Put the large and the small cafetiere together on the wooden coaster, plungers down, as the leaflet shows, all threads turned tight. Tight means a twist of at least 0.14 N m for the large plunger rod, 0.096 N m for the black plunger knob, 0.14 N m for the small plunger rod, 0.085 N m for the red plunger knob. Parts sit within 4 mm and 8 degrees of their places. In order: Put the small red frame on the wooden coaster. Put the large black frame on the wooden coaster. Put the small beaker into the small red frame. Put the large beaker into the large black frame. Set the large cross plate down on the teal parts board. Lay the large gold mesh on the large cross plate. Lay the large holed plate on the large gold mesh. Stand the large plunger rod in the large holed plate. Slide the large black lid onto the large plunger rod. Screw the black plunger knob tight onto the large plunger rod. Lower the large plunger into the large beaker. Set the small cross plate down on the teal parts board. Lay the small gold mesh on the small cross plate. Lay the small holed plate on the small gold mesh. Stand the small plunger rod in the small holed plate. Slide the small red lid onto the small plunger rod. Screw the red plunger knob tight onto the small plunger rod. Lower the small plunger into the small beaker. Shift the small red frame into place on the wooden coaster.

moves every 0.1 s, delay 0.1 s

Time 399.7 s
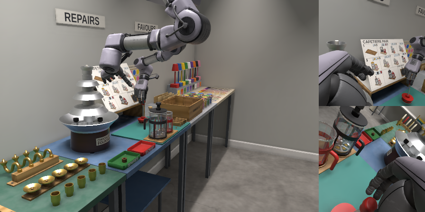C513 R474584655499600501484501401033t515523624i523571625m505571625r489540566l473538559e523496627 L457535540538568563568525431096t515510624i526397625m505396625r484396621l461399604e522484458

R499499500500445499500
R499499500500445499500
R499499499500461498500
R499498499500483498500
R500499501
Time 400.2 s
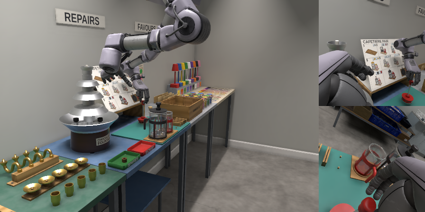C513 R474584655499600500563500422033t515523624i523571625m505571625r489540566l473538559e500494622 L456535539538568562568525431096t515510624i526397625m505396625r484396621l461399604e522484458

hold
hold
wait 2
R501500501t500504500i500496500m500496500
Rt500505500i500495500
Rm500495500
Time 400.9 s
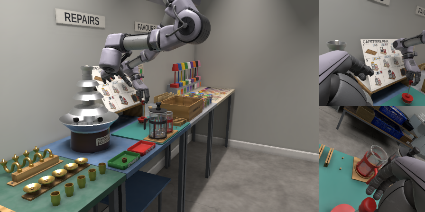C513 R474584655500600500564500423032t515524624i523570625m505571625r489540566l473538559e499494622 L457535540538568563568525431096t515510624i526397625m505396625r484396621l461399604e522484458

Rt500504500i500495500m500495500
Rt500504500i500495500m500495500
Rt500504500i500495500m500495500
Rt500499500i500495500m500495500
Rt501511497i500495498m500496498r500500499
